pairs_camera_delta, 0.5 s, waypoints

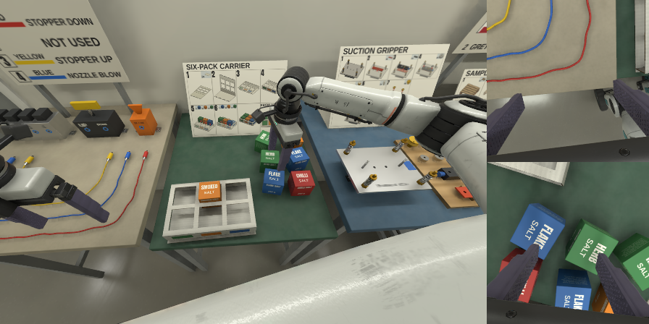R 113 -18 609, 0 62 79, -24 -77 60, 82. L -396 132 410, 0 62 79, 99 -8 6, 128. Base. Head -15 52. Camera 577, 0 -62 -79

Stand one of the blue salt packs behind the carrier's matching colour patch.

R: position x=+91 y=-32 z=+32 rotation rx=-0.3 ry=-1.9 rz=-2.5 | L: position x=+0 y=+0 z=+0 | base forward=+0 left=+0 turn_left=+0.0
